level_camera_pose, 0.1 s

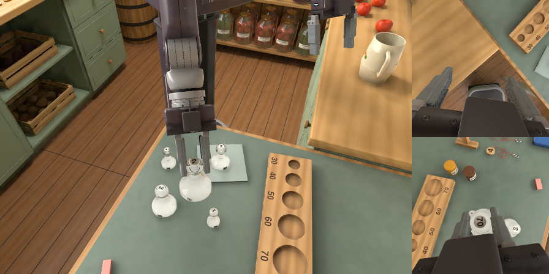R -21 481 369, 10 77 -63, -99 -1 -17, 35. L 330 410 714, 14 91 -40, -94 0 -33, 94. Camera 657, 0 73 69, 100 0 0
R495620342510577437401499483035 L583603428514591460406500467094

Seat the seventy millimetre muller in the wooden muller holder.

R503623331514577437402500478025
